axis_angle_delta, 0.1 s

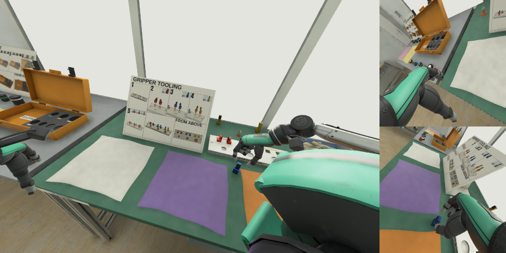R 233 -453 904, -5 17 -98, 96 28 0, 21, tips 15 21 125, 15 72 126, 7 44 74, -10 40 66, -21 39 60. L 568 119 914, 0 0 -100, -100 0 0, 96, tips 15 12 123, 21 -106 124, 4 -106 125, -13 -107 122, -28 -104 102. Base. Head -40 29. Camera 143 -59 1275, 58 -57 -58, -64 -76 11

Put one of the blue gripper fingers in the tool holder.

right position: 0.0 0.0 -0.1; rotation: 0.35 0.47 0.81 0.4; gripper: 2.2; thumb: 0.0 -0.1 0.0; index: 0.0 0.0 0.0; middle: 0.0 0.0 0.0; ring: 0.0 0.0 0.0; little: 0.0 0.0 0.0
left position: 0.0 0.0 0.0
base: 0.0 0.0 0.0
